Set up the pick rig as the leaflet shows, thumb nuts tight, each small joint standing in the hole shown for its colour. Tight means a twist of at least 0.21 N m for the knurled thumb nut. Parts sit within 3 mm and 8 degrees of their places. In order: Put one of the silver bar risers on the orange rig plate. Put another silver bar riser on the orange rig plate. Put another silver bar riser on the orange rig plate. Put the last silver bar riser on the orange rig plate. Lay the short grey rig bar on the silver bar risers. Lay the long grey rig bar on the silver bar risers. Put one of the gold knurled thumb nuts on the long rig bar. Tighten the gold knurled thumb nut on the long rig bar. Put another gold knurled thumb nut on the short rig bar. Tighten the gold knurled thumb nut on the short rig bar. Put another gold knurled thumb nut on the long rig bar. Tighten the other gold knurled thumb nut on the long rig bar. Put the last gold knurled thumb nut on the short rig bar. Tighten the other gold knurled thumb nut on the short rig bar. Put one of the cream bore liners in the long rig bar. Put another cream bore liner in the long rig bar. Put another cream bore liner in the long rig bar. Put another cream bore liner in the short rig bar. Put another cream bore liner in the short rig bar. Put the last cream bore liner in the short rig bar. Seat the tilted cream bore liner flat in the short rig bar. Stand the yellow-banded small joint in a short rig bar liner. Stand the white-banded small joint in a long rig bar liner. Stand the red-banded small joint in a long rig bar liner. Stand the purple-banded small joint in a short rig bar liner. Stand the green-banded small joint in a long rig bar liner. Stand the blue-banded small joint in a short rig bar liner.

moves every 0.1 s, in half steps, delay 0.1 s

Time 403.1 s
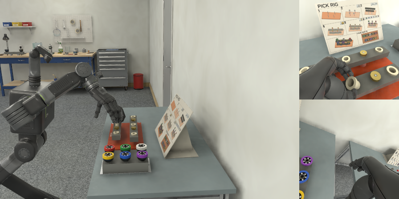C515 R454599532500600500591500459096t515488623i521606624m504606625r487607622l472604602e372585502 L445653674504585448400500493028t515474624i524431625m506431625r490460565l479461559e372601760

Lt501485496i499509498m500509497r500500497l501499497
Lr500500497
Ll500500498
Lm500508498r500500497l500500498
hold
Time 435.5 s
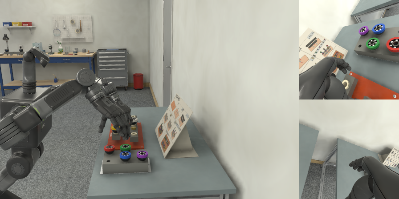C515 R466599488500600500592500460096t515488623i521606624m504606625r487607622l472604602e385584458 L458641622499600501416499554074t515498625i524409626m506409625r490460566l479461560e397593705

L466508389498504500500e560486433
L466506391500504500500
L466506391
L468506398500502500500
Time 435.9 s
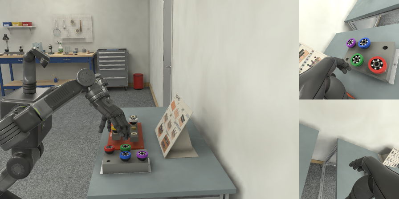C515 R466599488500600500592500460096t515488623i521606624m504606625r487607622l472604602e385585458 L451643595499600501417499556074t515498625i524409626m506409625r490460566l479461560e413591687

L472506412498502500500
L479504433e529496439
L483502454500502498500
L489500476
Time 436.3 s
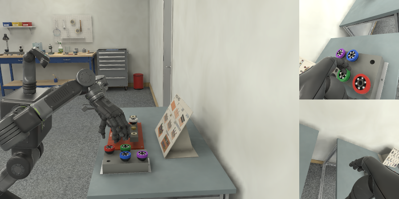C515 R466599488500600500592500460096t515488623i521606624m504606625r487607622l472604602e385585458 L446645580499600500418499557074t515498625i524409626m506409625r490460566l479461560e420590674

hold
hold
hold
hold
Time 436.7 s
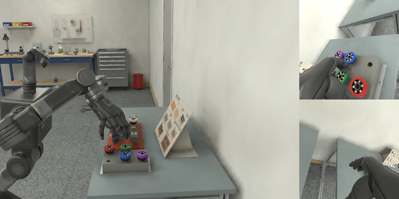C515 R466598488500600500592500460096t515488623i521606624m504606625r487607622l472604602e385585458 L446645579500600500418500557074t515498625i524409626m506409625r490460566l479461560e420590673

L498504502
L498510502
L499524504498500500500
L499534504
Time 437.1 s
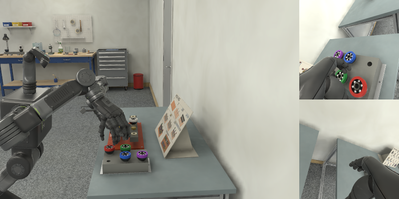C515 R466599488500600500592500460096t515488623i521606624m504606625r487607622l472604602e385585458 L446647579500600500418500557074t515498625i524409626m506409625r490460566l479461560e421592673

L499540504
L498538502t500499500i500502500m500503500
L496528503t500493500i500508500m500508500
L498518502t500489500i500512500m500512500
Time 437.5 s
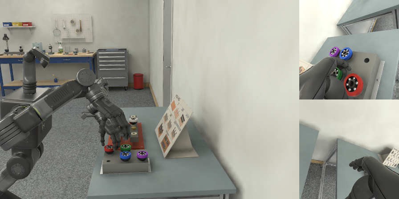C515 R466599488500600500592500460096t515488623i521606624m504606625r487607622l472604602e385585458 L446655579499600500418500557069t515496625i524412626m506412625r490460566l479461560e421597673

L498508502t500490500i500511500m500512500
Lt500490500i500512500m500512500
Lt500490500i500505500m501500500
Lt500497499i499501499m500502499
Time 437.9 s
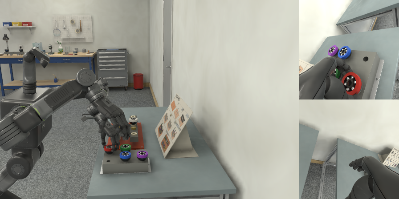C515 R466599488500600500592500460096t515488623i521606624m504606625r487607622l472604602e385585458 L446657579500600500418500557051t515488625i524423626m506422626r490460566l479461560e421598673

Lt501486498i499505499m500506498r500500498l500499498
Lt502478496i498511498m499512497r500500497l501500497
L498496500t502476496i499513498m500513497l501499497
L498488500t502474495i499515498m500515496r500500497l501499497
L498476500r500500497e499480496
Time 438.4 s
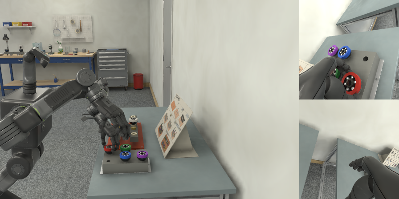C515 R466599488500600500592500460096t515488623i521606624m504606625r487607622l472604602e385585458 L446657579499600500418500557049t515486624i524423625m506422625r490460563l479460557e421598673

L498454500500500498500t502473495l500500498
L496434503r500500497l500500498
L499410504
L502398510r500499497l500499498
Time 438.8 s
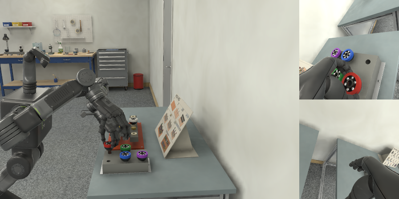C515 R466599488500600500592500460096t515488623i521606624m504606625r487607622l472604602e385585458 L446647579500600500418500557048t515487625i524424626m507423625r490460560l479460554e420591674

L513400526e480446520
L524414548
L537442572r499499498l500499498
L546476589
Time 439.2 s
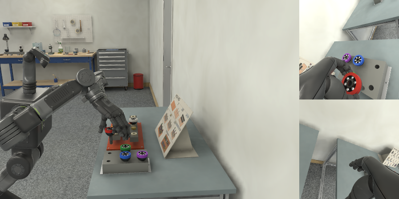C515 R466599488500600500592500460096t515488623i521606624m504606625r487607622l472604602e385585458 L449630584500600500418500557048t515487625i524424626m507423625r490459558l479459552e416583678

L551500594
L551510594r500498499
L549516592e467522551
L549516594502500500500e467518547
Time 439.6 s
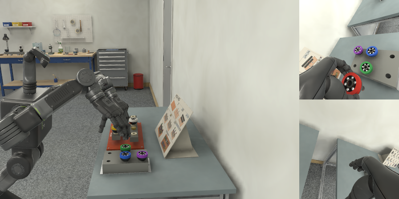C515 R466599489500600500592500460096t515488623i521606624m504606625r487607622l472604602e385585458 L459629603500600499418500558048t515487625i524424626m507423625r490458556l478458551e410588691

L547514593e471518538
L547516591
L540512578
L533508563
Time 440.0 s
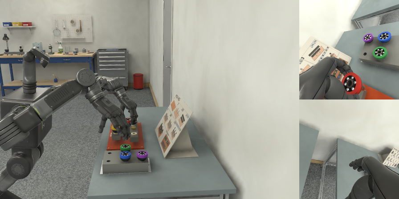C515 R466599488500600500592500460096t515488623i521606624m504606625r487607622l472604602e385585458 L471634624500600500418500558048t515487625i524424626m507423625r490457556l478458550e403593700

L521502545
L511500526
L504498511
L501496504
